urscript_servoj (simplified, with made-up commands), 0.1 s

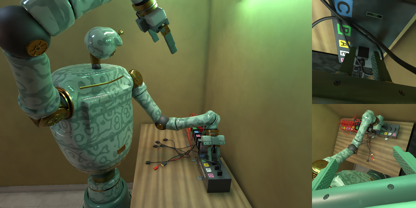R joints 145 25 -87 86 -65 89 -5, 367 21 691, 11 62 -78, 80 -52 -29, 110. L joints 30 14 4 83 77 -118 -21, 537 266 112, 23 -41 -88, 87 48 1, 32. Torso joints 364. Base. Camera 645 -542 700, -46 82 -34, 88 48 -2
right: servoj([2.5356, 0.4318, -1.5247, 1.5002, -1.1353, 1.5509, -0.0890])
right: rq_move(0)
left: servoj([0.5273, 0.2397, 0.0653, 1.4562, 1.3392, -2.0584, -0.3713])
left: rq_move(182)
set_torso([0.364])
set_base([0.000, 0.000, 0.0000])

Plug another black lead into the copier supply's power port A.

right: servoj([2.5354, 0.4311, -1.5246, 1.5009, -1.1354, 1.5498, -0.0878])
left: servoj([0.5259, 0.2781, 0.0800, 1.5469, 1.4533, -2.1923, -0.2411])
left: rq_move(181)
set_base([0.000, 0.000, -0.0002])
